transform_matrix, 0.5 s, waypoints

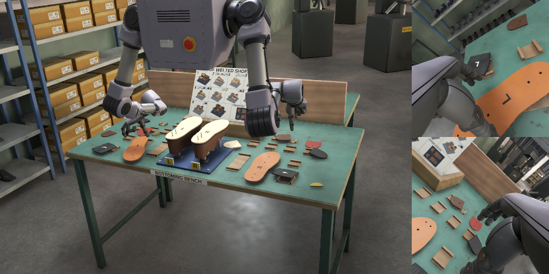R 306 -290 220, 16 0 -99, 97 18 16, 83, tips 15 -2 125, 25 96 126, 5 96 125, -11 40 66, -27 38 59. L 244 494 81, 0 1 -100, 28 -96 -1, 96, tips 15 10 123, 26 -103 125, 5 -104 125, -11 -40 66, -27 -38 59. Base. Camera -1195 -690 837, 80 44 -40, 45 -89 -7
right matrix: -0.180 0.971 0.159 0.306 0.983 0.183 -0.002 -0.290 -0.031 0.156 -0.987 0.220; gripper: 0.083; thumb: 0.015 -0.002 0.125; index: 0.025 0.096 0.126; middle: 0.005 0.096 0.125; ring: -0.011 0.040 0.066; little: -0.027 0.038 0.059
left matrix: 0.959 0.283 0.002 0.244 0.283 -0.959 0.008 0.494 0.004 -0.007 -1.000 0.081; gripper: 0.096; thumb: 0.015 0.010 0.123; index: 0.026 -0.103 0.125; middle: 0.005 -0.104 0.125; ring: -0.011 -0.040 0.066; little: -0.027 -0.038 0.059
base: 0.000 0.000 0.000

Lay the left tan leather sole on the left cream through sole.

right matrix: -0.180 0.971 0.159 0.306 0.983 0.183 -0.002 -0.289 -0.031 0.156 -0.987 0.220; ring: -0.012 0.040 0.065
left matrix: 0.927 0.375 -0.004 0.239 0.375 -0.927 0.005 0.501 -0.002 -0.007 -1.000 0.077; thumb: 0.015 0.010 0.124; little: -0.027 -0.038 0.058
